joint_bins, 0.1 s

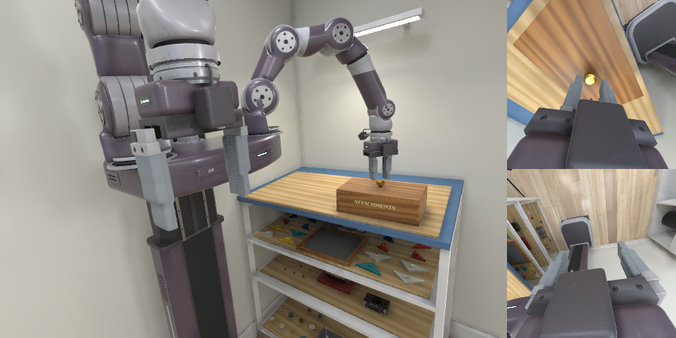R joints 12 -5 28 118 0 39 -12, 332 -245 315, 0 0 -100, 0 -100 0, 94. L joints 49 30 43 79 0 27 -94, 319 490 137, -1 0 -100, -71 -71 1, 35. Torso joints 874. Base. Camera 551 -401 405, -66 72 -23, 75 65 -11

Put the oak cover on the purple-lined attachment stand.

128 128 128 128 128 128 128 255 128 110 132 144 128 125 128 189 128 128 128 128
